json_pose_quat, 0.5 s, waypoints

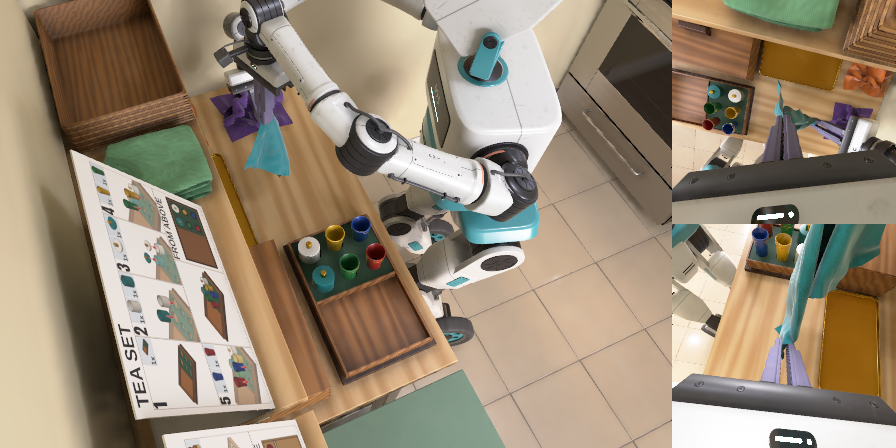R 524 -120 149, -18 47 -86, 93 38 1, 9. L 516 0 335, 7 6 -100, 66 -75 0, 2. Base. Camera 435 778 1230, -5 -49 -87, -100 6 3
{"right": {"position": [0.524, -0.120, 0.149], "rotation": [0.214, -0.537, -0.802, -0.148], "gripper": 0.009}, "left": {"position": [0.516, 0.000, 0.335], "rotation": [0.015, -0.936, -0.350, -0.042], "gripper": 0.002}, "base": [0.000, 0.000, 0.000]}

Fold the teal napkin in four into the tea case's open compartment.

{"right": {"position": [0.502, -0.143, 0.163], "rotation": [0.144, -0.557, -0.812, -0.099], "gripper": 0.006}, "left": {"position": [0.476, 0.012, 0.313], "rotation": [0.015, -0.870, -0.493, -0.025], "gripper": 0.000}}
